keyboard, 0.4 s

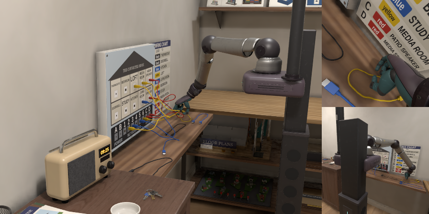R 134 600 2250, 0 100 4, -100 0 5, 7, tips 18 32 106, 18 63 108, 6 43 74, -10 41 64, -22 40 58. Base. Camera 624, 0 24 97, 100 -1 0

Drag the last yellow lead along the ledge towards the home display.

> d13 r12 s15 k1 e16 j1 ring 0 0 1 little 0 0 1
